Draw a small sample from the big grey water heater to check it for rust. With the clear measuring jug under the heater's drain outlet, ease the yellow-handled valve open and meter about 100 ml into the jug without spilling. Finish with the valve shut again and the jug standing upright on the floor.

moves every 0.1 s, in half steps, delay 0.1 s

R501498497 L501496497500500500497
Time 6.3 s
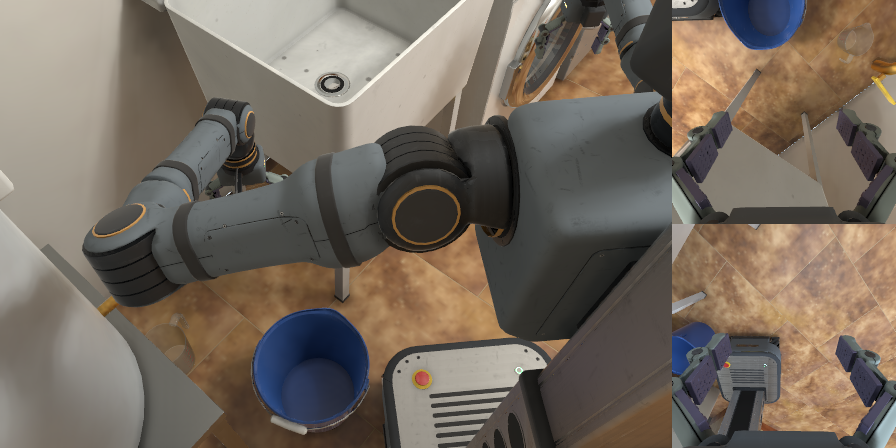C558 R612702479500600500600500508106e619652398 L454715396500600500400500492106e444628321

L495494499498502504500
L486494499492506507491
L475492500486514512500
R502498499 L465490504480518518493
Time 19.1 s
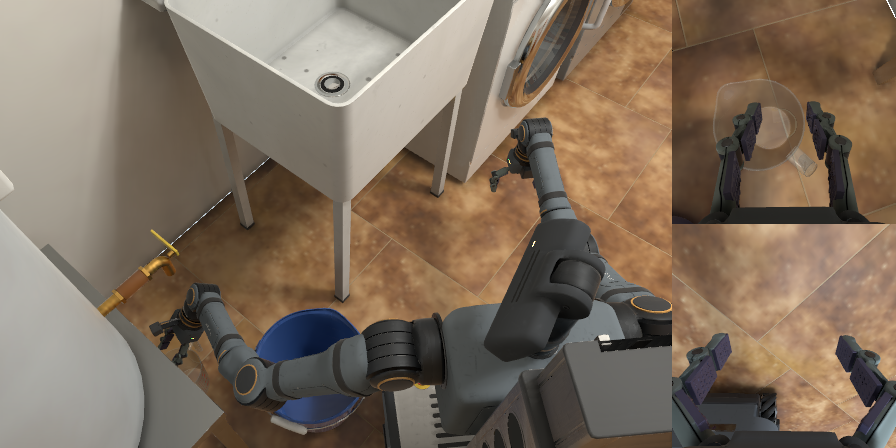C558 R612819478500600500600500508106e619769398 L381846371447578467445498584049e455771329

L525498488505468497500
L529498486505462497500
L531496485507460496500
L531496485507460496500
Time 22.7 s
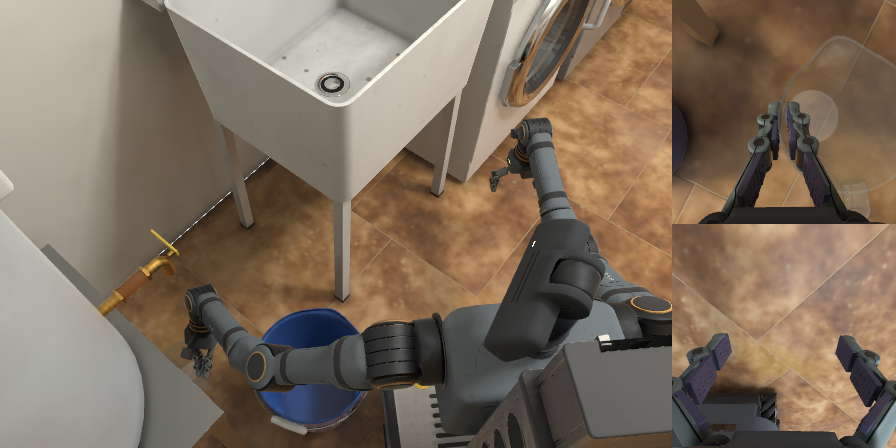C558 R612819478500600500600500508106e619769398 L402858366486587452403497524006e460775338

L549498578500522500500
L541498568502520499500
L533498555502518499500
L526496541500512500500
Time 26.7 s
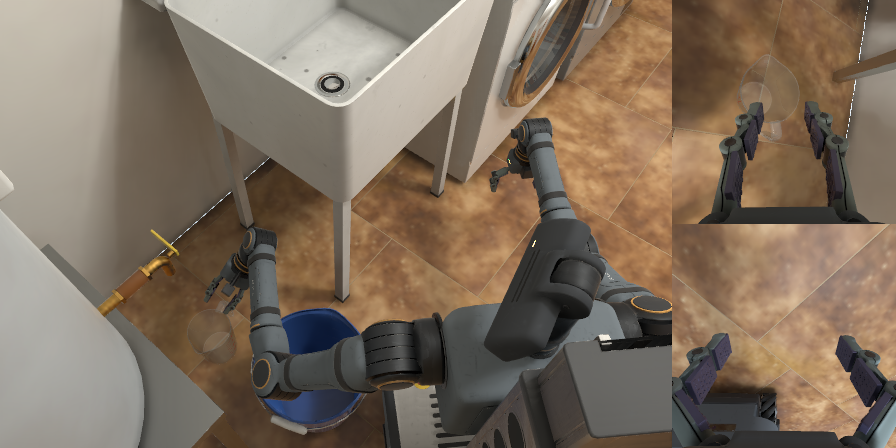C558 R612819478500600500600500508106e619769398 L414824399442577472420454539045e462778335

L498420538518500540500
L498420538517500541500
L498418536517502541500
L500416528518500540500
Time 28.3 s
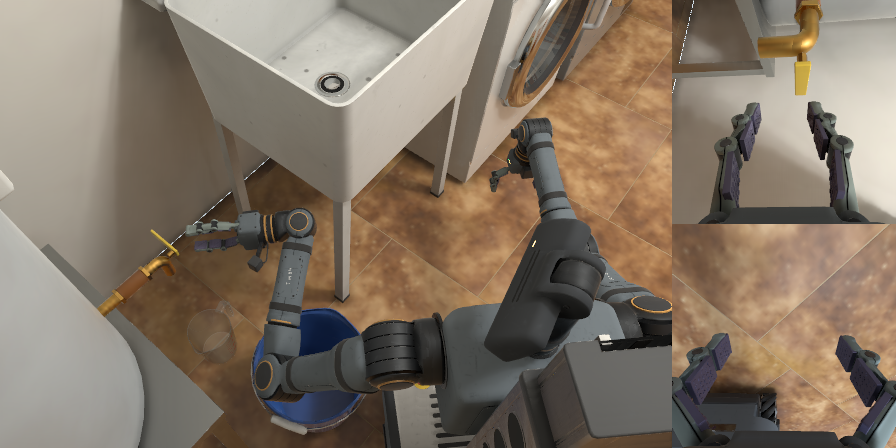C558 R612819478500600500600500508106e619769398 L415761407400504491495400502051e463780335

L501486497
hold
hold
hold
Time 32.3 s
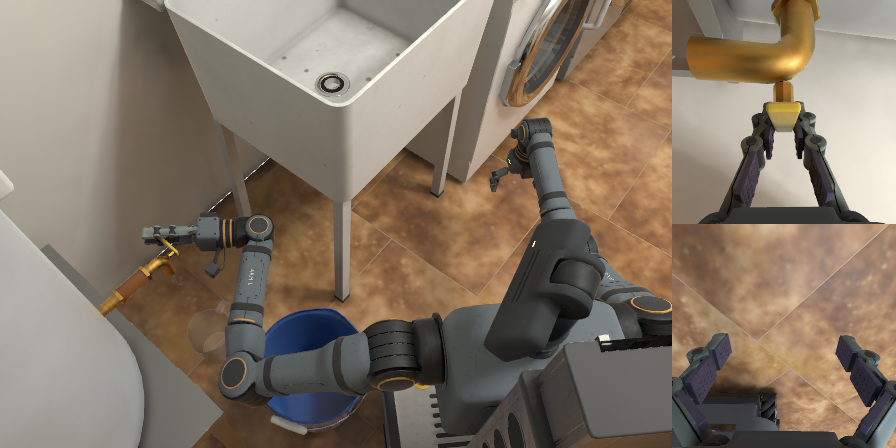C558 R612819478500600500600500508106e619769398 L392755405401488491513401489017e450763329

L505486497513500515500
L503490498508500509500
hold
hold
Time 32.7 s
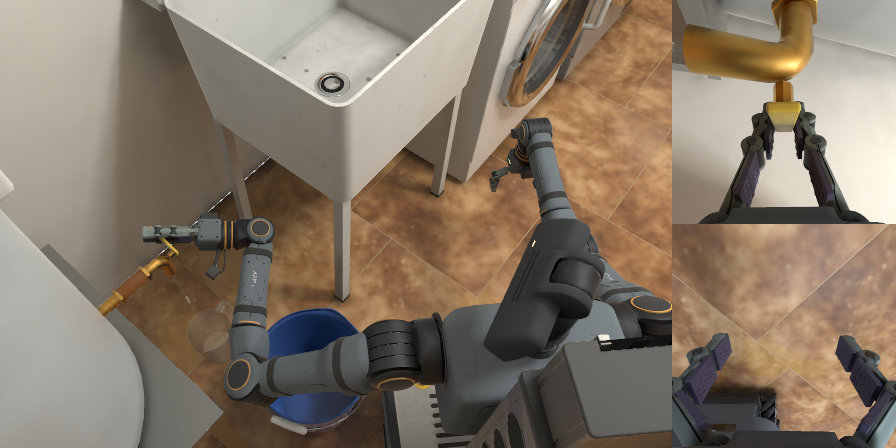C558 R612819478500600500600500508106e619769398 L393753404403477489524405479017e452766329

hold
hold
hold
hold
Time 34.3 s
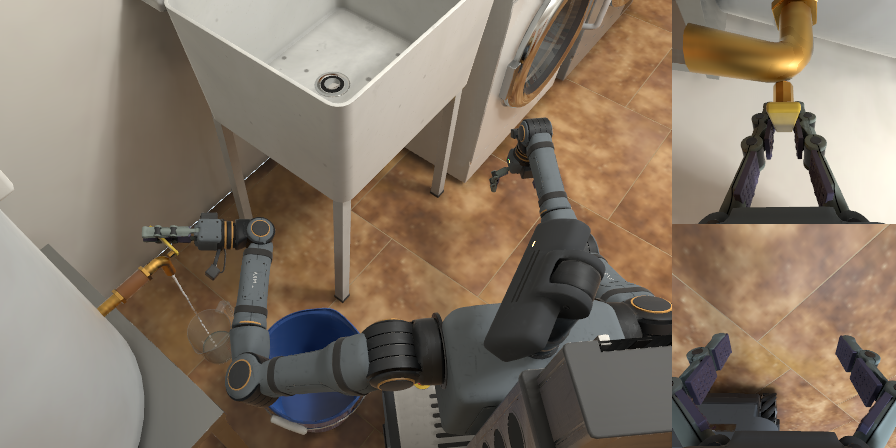C558 R612819478500600500600500508106e619769398 L393753404403477489525406479017e452766329

hold
hold
hold
hold
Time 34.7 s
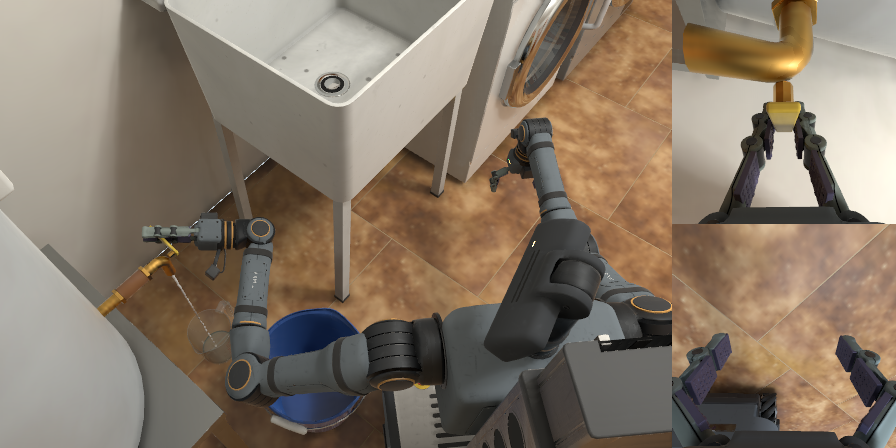C558 R612819478500600500600500508106e619769398 L393753404403477489525406478017e452766329

hold
hold
hold
hold
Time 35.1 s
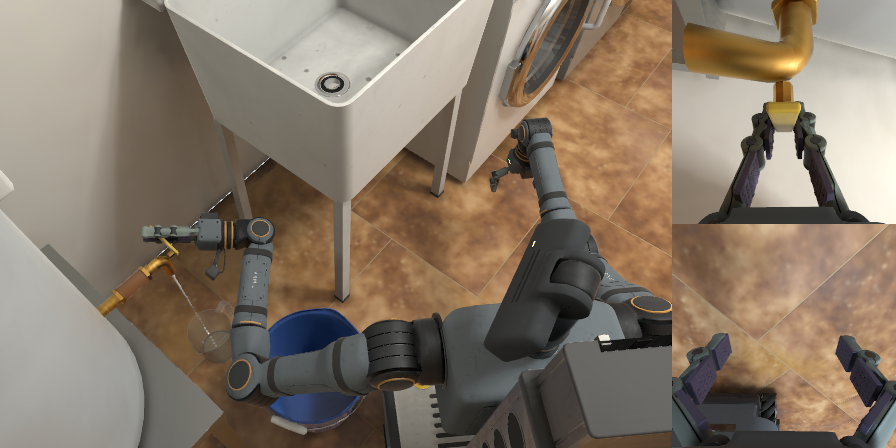C558 R612819478500600500600500508106e619769398 L393753404403477489525406478017e452766329

hold
hold
hold
hold
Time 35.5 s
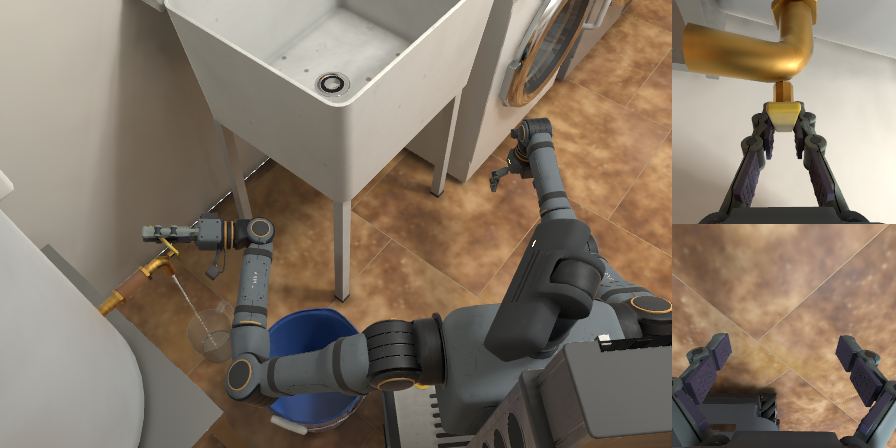C558 R612819478500600500600500508106e619769398 L393753404403477489525406478017e452766329

hold
hold
hold
hold
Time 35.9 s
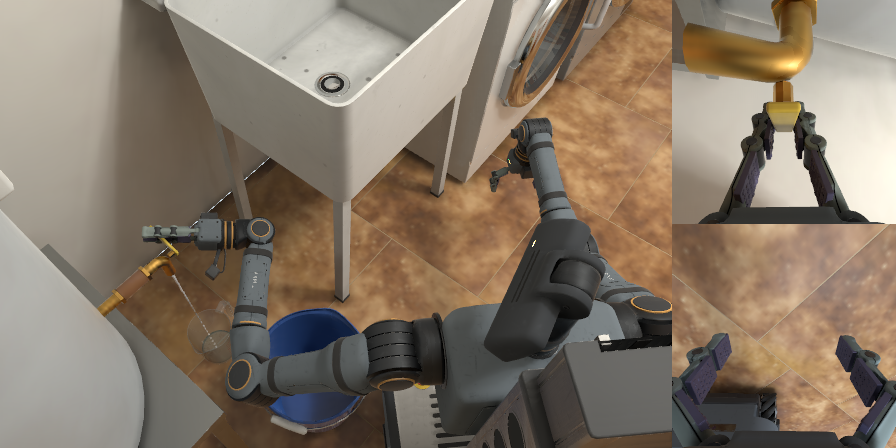C558 R612819478500600500600500508106e619769398 L393753404403477489525406478017e452766329

hold
hold
hold
L502498499500500500500
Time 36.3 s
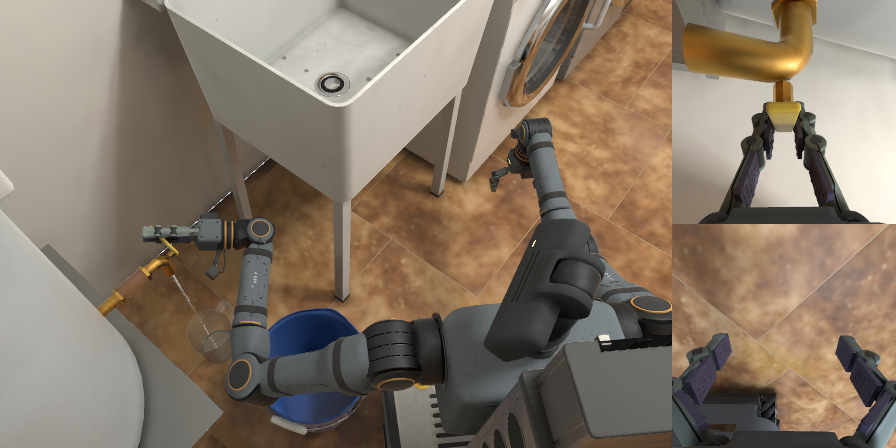C558 R612819478500600500600500508106e619769398 L393753404403477489525406478017e452766329

L500502500494500494500
L500508500487500485500
L498514501479500475500
L498518501476500470500
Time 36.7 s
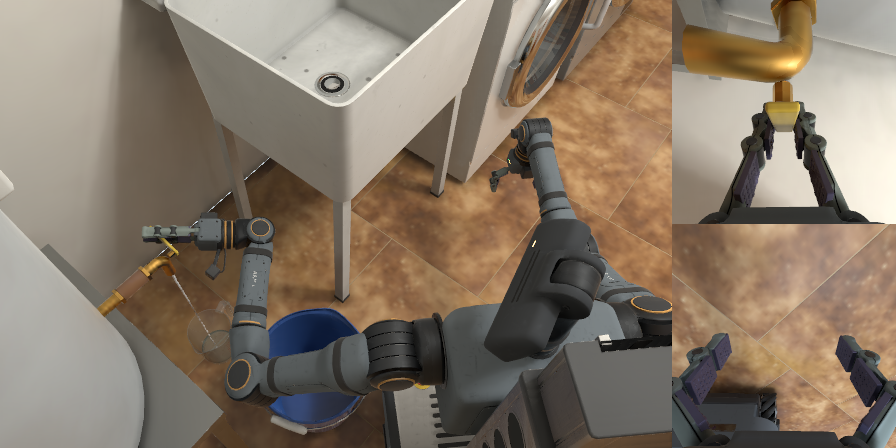C558 R612819478500600500600500508106e619769398 L393753405403479490522404481017e452765329

L498518501476500470500
L500518500477502472500
L500514500483502478500
L502510499487500485500
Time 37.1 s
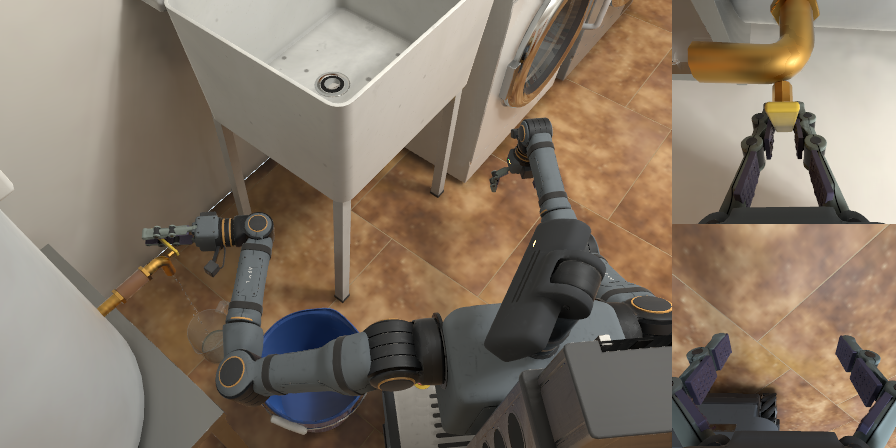C558 R612819478500600500600500508106e619769398 L392757405400495492505400496017e448759328

L502506499492500491500
hold
hold
hold
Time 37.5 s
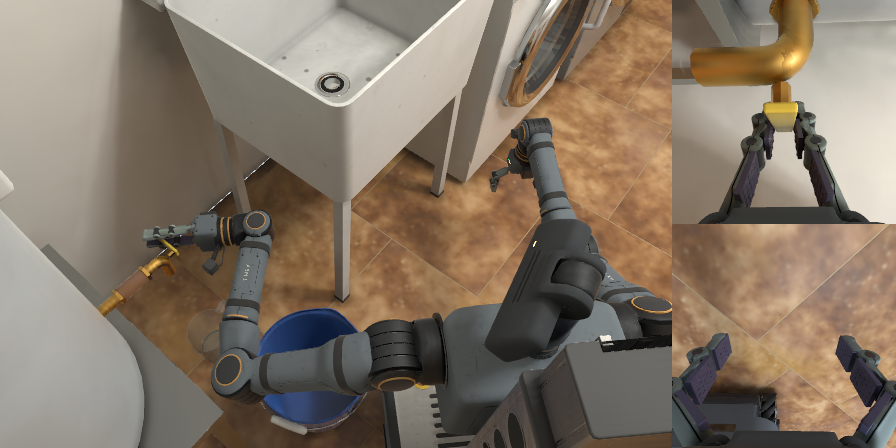C558 R612819478500600500600500508106e619769398 L392758405400501492499400501017e447757328

L502500499500500500528
L502498499502500503500
hold
L504496500501500502532
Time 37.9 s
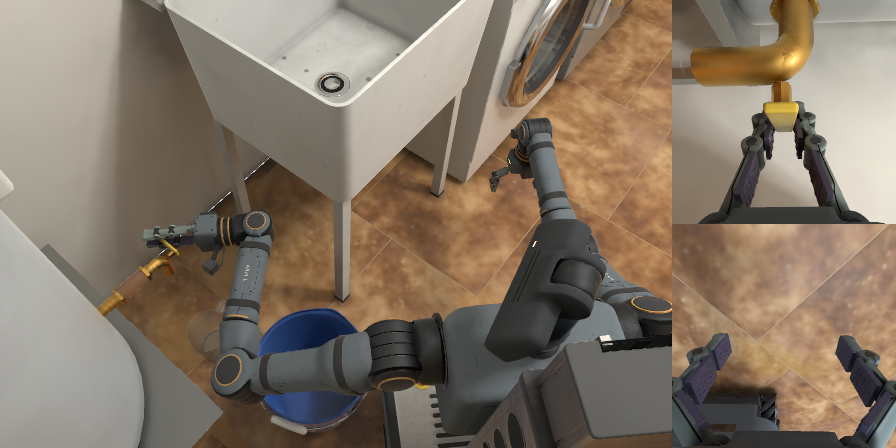C558 R612819478500600500600500508106e619769398 L392758405400500492500400500017e448758328

L521492500
L542494501502500499521
L564496503
L580498503500500500507
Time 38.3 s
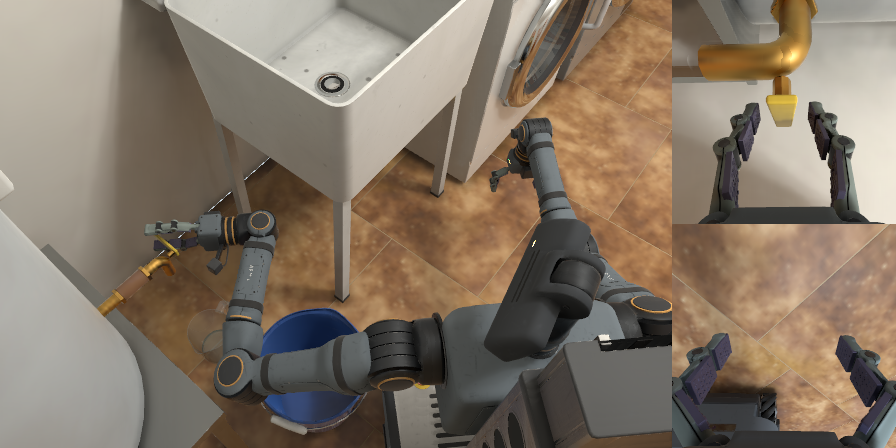C558 R612819478500600500600500508106e619769398 L396758405400500492500400500054e449760329

L587496499
L589496491501500502508
L583496476
L572498466501498502504
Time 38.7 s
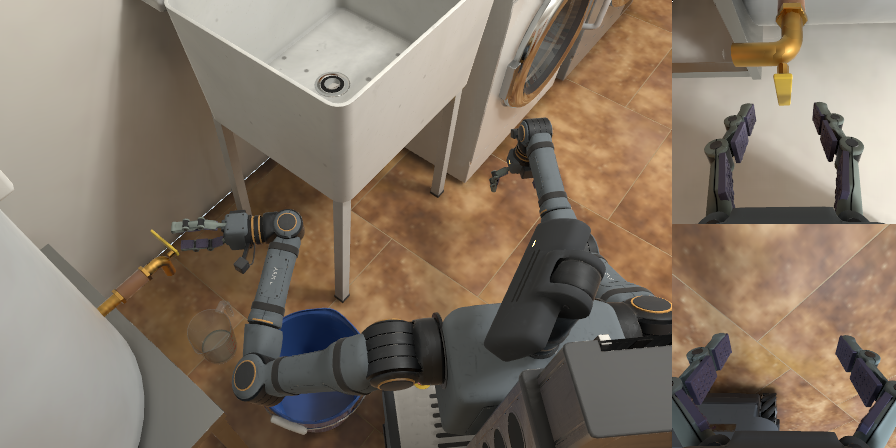C558 R612819478500600500600500508106e619769398 L411757405400501493499400500067e455771331

L557498463
L539498468
L522498478
hold
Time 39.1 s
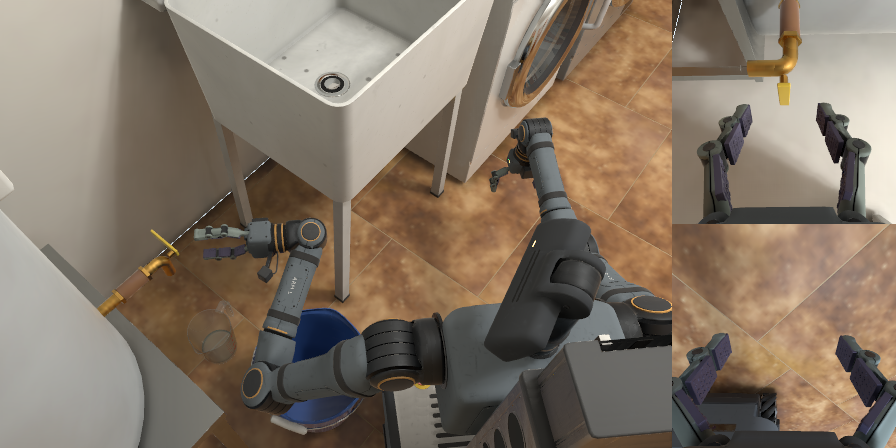C558 R612819478500600500600500508106e619769398 L421758400400500492500400500071e458775328

hold
hold
hold
hold
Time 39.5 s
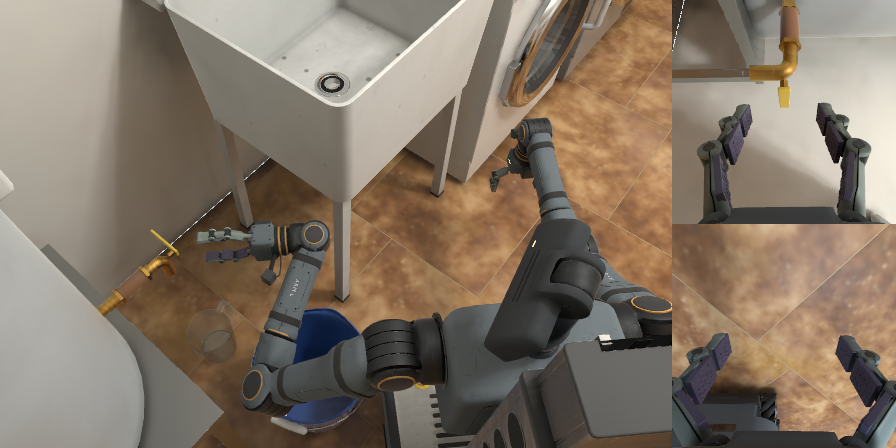C558 R612819478500600500600500508106e619769398 L423758399400500492500400499071e458775327

hold
hold
hold
hold
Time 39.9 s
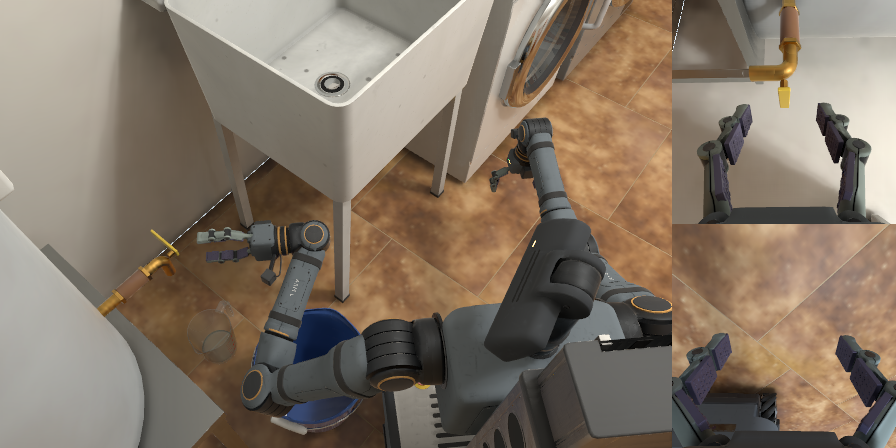C558 R612819478500600500600500508106e619769398 L423758399400500492500400499071e458775327

hold
hold
hold
hold
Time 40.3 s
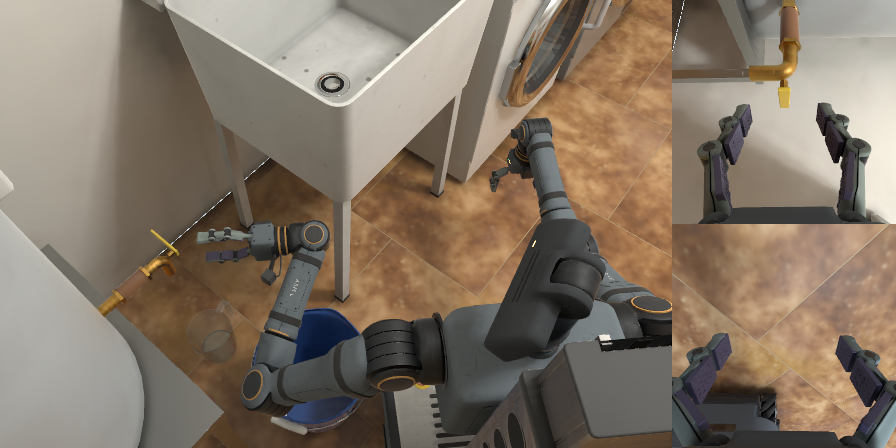C558 R612819478500600500600500508106e619769398 L423758399400500492500400499071e458775327

hold
hold
hold
hold
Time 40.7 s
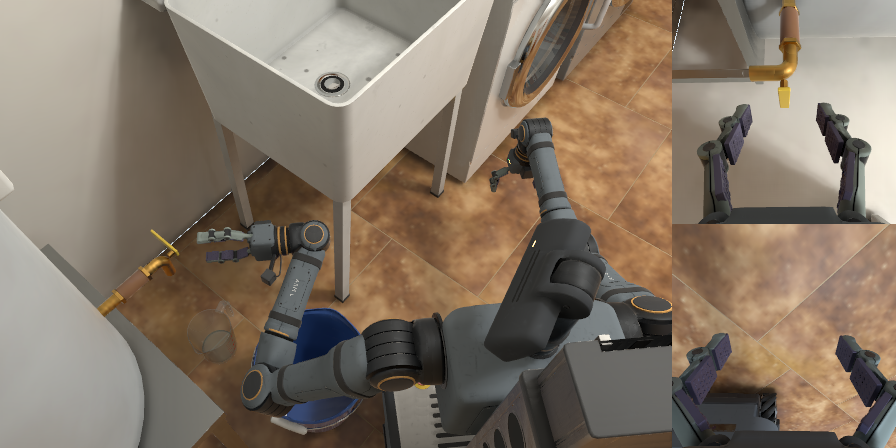C558 R612819478500600500600500508106e619769398 L423758399400500492500400499071e458775327

done
